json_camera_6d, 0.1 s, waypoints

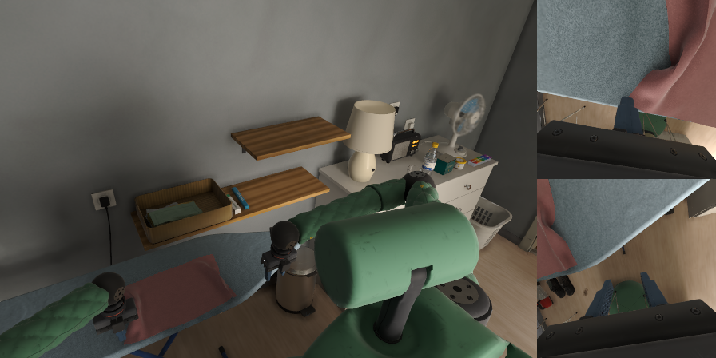R 22 327 1187, -13 75 65, 86 -24 45, 49. L -440 471 1035, -4 85 53, 86 -24 45, 0. Base. Camera 975, 4 -85 -53
{"right": {"position": [0.022, 0.327, 1.187], "rotation": [-0.486, -0.619, 0.617, 0.864, -0.235, 0.445], "gripper": 0.049}, "left": {"position": [-0.440, 0.471, 1.035], "rotation": [-0.503, -0.474, 0.722, 0.863, -0.235, 0.447], "gripper": 0.000}, "base": [0.000, 0.000, 0.000]}

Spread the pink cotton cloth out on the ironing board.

{"right": {"position": [0.023, 0.327, 1.187], "rotation": [-0.485, -0.626, 0.611, 0.864, -0.235, 0.445], "gripper": 0.049}, "left": {"position": [-0.442, 0.462, 1.034], "rotation": [-0.502, -0.487, 0.714, 0.863, -0.238, 0.445], "gripper": 0.000}, "base": [0.000, 0.000, 0.000]}
